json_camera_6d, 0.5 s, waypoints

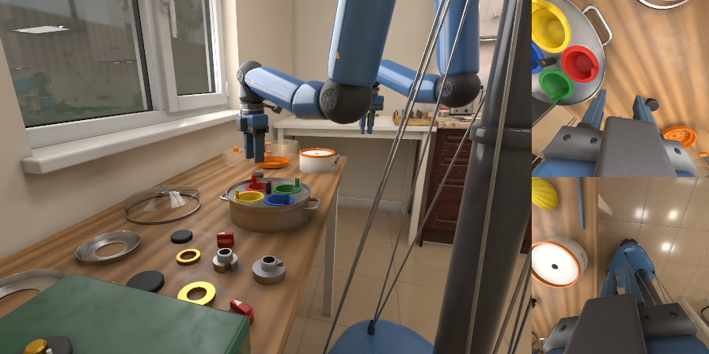R 365 -170 1072, 2 95 31, 100 -1 -5, 17. L -33 -60 853, 3 95 30, -46 -26 85, 50. Base. Camera 322, -3 -95 -30
{"right": {"position": [0.365, -0.170, 1.072], "rotation": [0.044, -0.306, 0.951, 0.999, -0.009, -0.049], "gripper": 0.017}, "left": {"position": [-0.033, -0.060, 0.853], "rotation": [-0.886, 0.162, -0.434, -0.463, -0.259, 0.848], "gripper": 0.050}, "base": [0.000, 0.000, 0.000]}

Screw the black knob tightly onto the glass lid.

{"right": {"position": [0.365, -0.170, 1.073], "rotation": [0.044, -0.305, 0.951, 0.999, -0.009, -0.049], "gripper": 0.017}, "left": {"position": [-0.030, -0.065, 0.973], "rotation": [-0.886, 0.165, -0.434, -0.463, -0.261, 0.847], "gripper": 0.050}, "base": [0.000, 0.000, 0.000]}
